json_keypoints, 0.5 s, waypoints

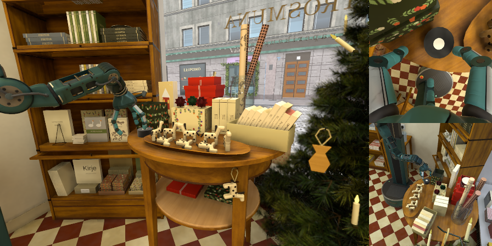R 233 489 354, 13 20 -97, 49 -87 -11, 103, tips 0 -60 153, 51 30 153, -52 30 153. Camera 760 -69 530, -43 87 -22, 90 44 -3
{"arm": {"points": [218.3, 465.6, 470.5, 203.5, 542.3, 360.6, 263.4, 435.8, 347.0], "thumb": [0.0, -60.4, 152.7], "index": [51.5, 29.7, 152.8], "middle": [-51.6, 29.8, 152.6]}}

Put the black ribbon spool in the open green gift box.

{"arm": {"points": [250.7, 476.2, 476.9, 228.2, 547.2, 364.4, 293.4, 442.8, 353.3], "thumb": [0.0, -60.8, 152.9], "index": [51.5, 30.4, 152.7], "middle": [-52.5, 30.4, 152.8]}}
